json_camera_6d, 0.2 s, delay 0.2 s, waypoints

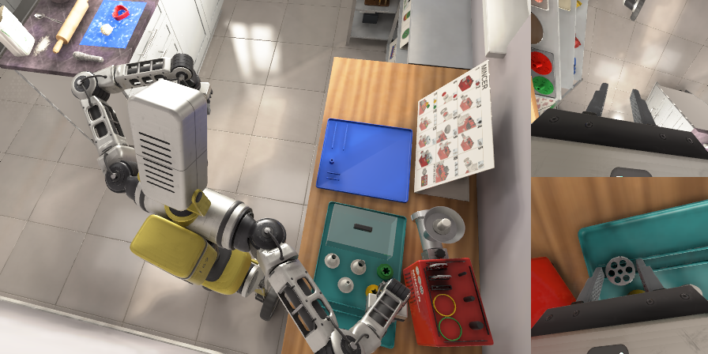R 359 447 1085, 3 63 77, -97 -16 18, 58. L -223 -232 1180, 9 42 90, -98 -12 15, 40. Base. Camera 2076, -9 -42 -90
{"right": {"position": [0.359, 0.447, 1.085], "rotation": [-0.238, 0.755, -0.611, -0.971, -0.164, 0.176], "gripper": 0.058}, "left": {"position": [-0.223, -0.232, 1.180], "rotation": [-0.172, 0.900, -0.400, -0.981, -0.120, 0.153], "gripper": 0.040}, "base": [0.000, 0.000, 0.000]}

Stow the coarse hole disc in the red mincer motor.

{"right": {"position": [0.359, 0.447, 1.085], "rotation": [-0.239, 0.754, -0.612, -0.971, -0.163, 0.177], "gripper": 0.018}, "left": {"position": [-0.223, -0.232, 1.180], "rotation": [-0.171, 0.902, -0.397, -0.981, -0.119, 0.152], "gripper": 0.040}, "base": [0.000, 0.000, 0.000]}
